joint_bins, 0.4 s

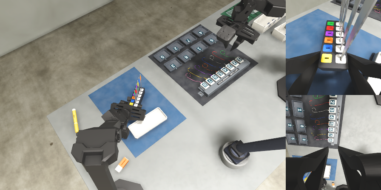R joints 51 3 80 0 93 -53, 301 -172 257, 4 5 -100, -97 -25 -5, 20. L joints 30 11 134 128 16 38, 409 219 24, 49 -53 -69, -74 -67 -1, 45. Camera -84 395 888, 50 -23 -83, -51 -86 -7

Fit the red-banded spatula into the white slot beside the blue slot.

128 128 128 128 128 128 77 128 132 129 148 134 111 133
